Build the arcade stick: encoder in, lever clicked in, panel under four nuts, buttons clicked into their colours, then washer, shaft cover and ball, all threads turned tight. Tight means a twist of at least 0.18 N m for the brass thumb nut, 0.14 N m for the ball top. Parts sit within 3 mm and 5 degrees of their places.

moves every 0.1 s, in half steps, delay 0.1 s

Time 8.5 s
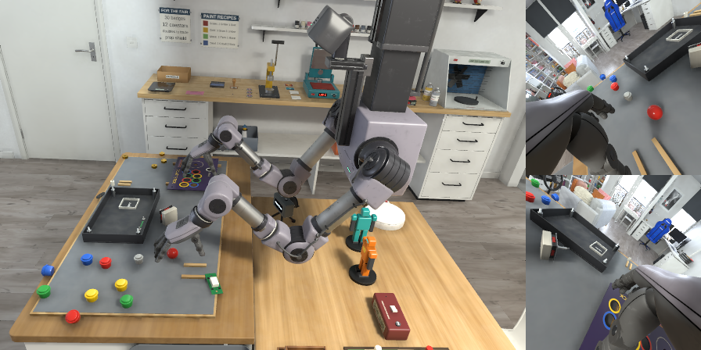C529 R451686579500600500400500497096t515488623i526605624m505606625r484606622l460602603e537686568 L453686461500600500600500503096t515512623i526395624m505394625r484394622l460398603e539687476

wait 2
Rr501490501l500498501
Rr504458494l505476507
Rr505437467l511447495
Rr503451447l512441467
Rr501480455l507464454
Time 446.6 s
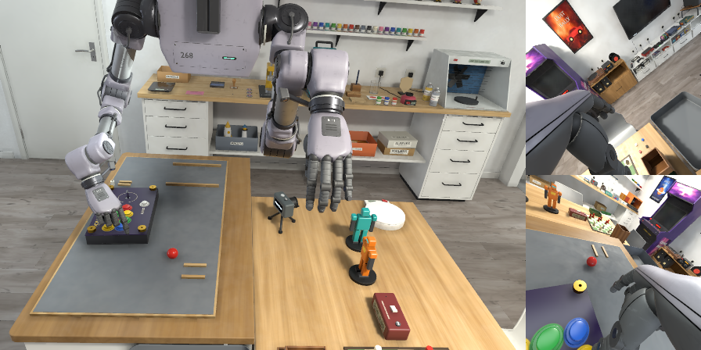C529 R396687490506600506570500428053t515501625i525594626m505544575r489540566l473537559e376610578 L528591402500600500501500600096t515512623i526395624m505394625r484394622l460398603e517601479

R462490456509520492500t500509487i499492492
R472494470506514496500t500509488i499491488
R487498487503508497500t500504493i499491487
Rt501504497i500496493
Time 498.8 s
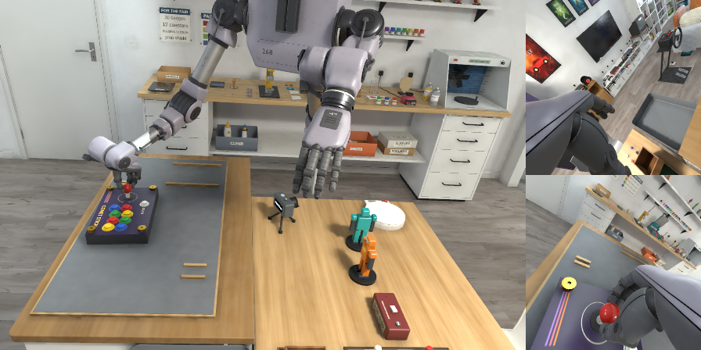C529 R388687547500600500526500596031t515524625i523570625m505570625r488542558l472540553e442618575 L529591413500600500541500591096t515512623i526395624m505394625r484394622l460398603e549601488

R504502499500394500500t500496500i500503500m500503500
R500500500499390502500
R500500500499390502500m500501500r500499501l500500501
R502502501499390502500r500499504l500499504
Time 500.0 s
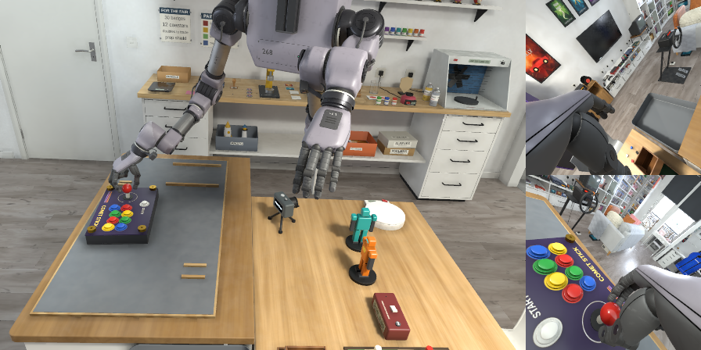C529 R389687548500600502412501453038t515520625i523573625m505573625r489540566l473538559e453615624 L529592413500600500541500591096t515512623i526395624m505394625r484394622l460398603e549601488

R500500500496408499500
R497498501498416499500
R497498501499420497500
R500498500499420497500
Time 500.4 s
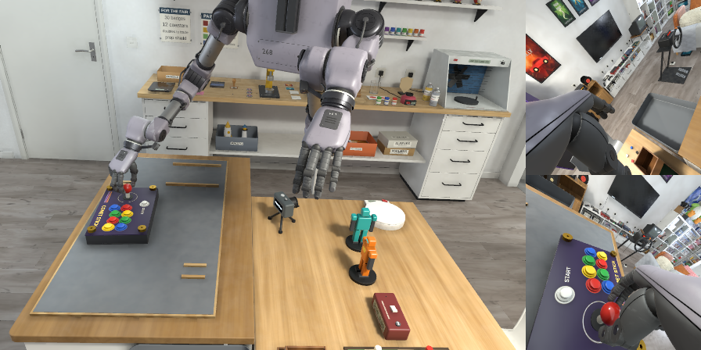C529 R389687548499600501467501406038t515520625i523573625m505573625r489540566l473538560e436603631 L529592413500600500541500591096t515512623i526395624m505394625r484394622l460398603e549601488

R500498500499418497500
R498498499501416498500
R499498497501406498500
R499496496499394497500
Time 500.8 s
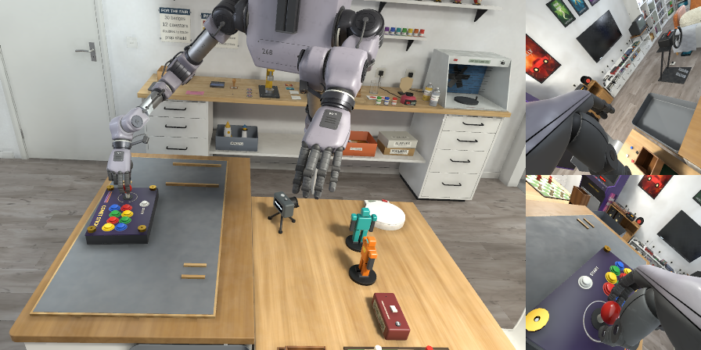C529 R389688548499600501529502404038t515520625i523573625m505573625r489540566l473538560e424599622 L529592413500600500541500591096t515512623i526395624m505394625r484394622l460398603e549601488

R499496496499390497500
R499498497499390497500
R501498498501392496500
R501498498503388499500
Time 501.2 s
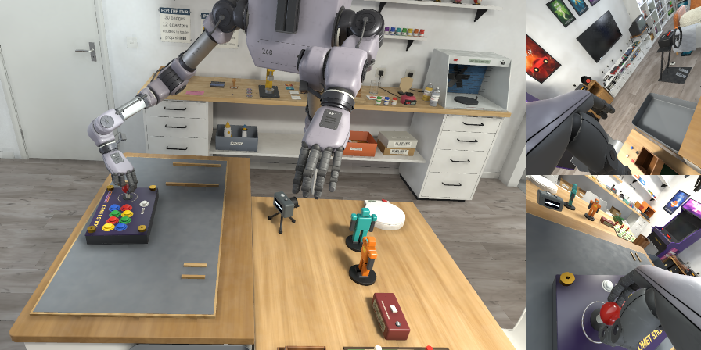C529 R388687548499600499589501455038t515520625i523573625m505573625r489540566l473538560e422606598 L529592413500600500541500591096t515512623i526395624m505394625r484394622l460398603e549601488

R501498496503390499500
R501500498503390499500
R501498496504388499500
R503498497504402501500
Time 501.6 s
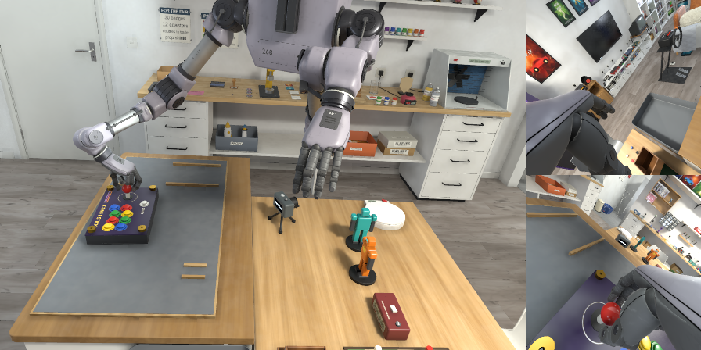C529 R388687548500600498597501525038t515520625i523573625m505573625r489540566l473538560e425609581 L529592413500600500541500591096t515512623i526395624m505394625r484394622l460398603e549601488

R503498497502442501500
hold
R497500501502498501500
hold
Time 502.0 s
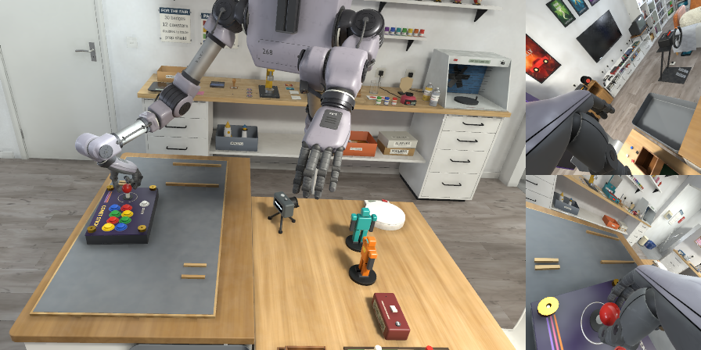C529 R388687548500600499576500565038t515520625i523573625m505573625r489540566l473538560e431612574 L529592413500600500541500591096t515512623i526395624m505394625r484394622l460398603e549601488

hold
hold
hold
R502502501
hold
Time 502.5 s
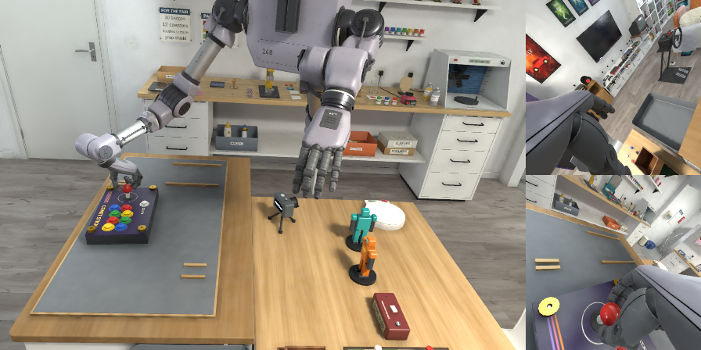C529 R388687548500600500576500565038t515520625i523573625m505573625r489540566l473538560e431612573 L529592413500600500541500591096t515512623i526395624m505394625r484394622l460398603e549601488

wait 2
Rt500503500i500497500m500498500
R500502500t500506500i500495500m500495500
R500502500500502500500i500495500
Rt500501500i500499500m500498500
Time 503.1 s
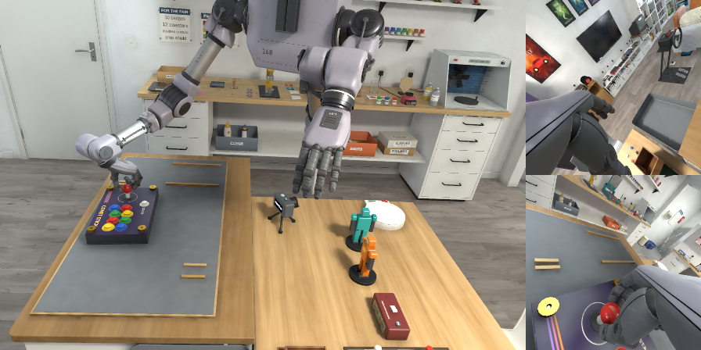C529 R389688548500600500576500564030t515524625i522569625m505569625r489540566l473538560e431612573 L529592413500600500541500591096t515512623i526395624m505394625r484394622l460398603e549601488

Rt500504499i500498500r500500499l500500499
R500500500500502500500t501507498i500497499m500499499r500500497l500500497
Rt501508498i500496499m500497499
R500500500500506500500r500500497l500500498
R500500500500524500500i500496499r500500497l500500498
